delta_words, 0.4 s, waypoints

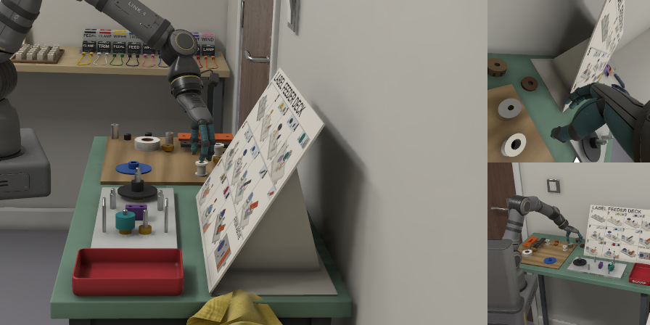R -65 461 1559, 0 100 0, 40 0 -92, 48, tips 12 9 105, 20 70 106, 5 70 105. Base. Camera 541, 1 29 96, 100 -5 0

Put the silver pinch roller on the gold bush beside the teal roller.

R right 52 down 24 away 54 ccw 2t500500500i500500500m500500500 B500500500
